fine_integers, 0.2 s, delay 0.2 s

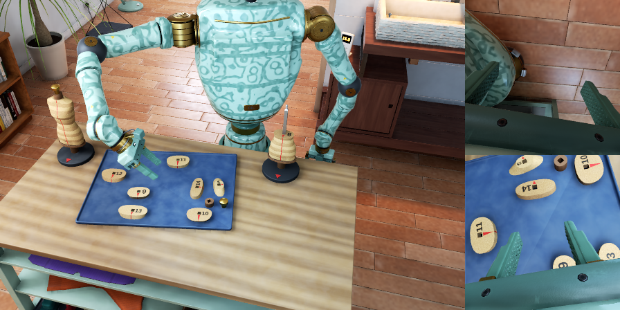R 466 -353 944, 9 65 -76, 99 -14 0, 57. L 12 358 462, 0 0 -100, 47 88 0, 110. Base. Camera 1498 -218 1862, -76 8 -65, 11 99 0
46646,-35349,94352,-19430,-16938,-7229,5730,1187,35821,46205,-7646,-30440,35,11000,0,0,0

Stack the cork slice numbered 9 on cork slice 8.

48010,-41442,90294,-19176,-17255,-7091,5730,1191,35844,46202,-7649,-30439,33,11000,14,-11,1
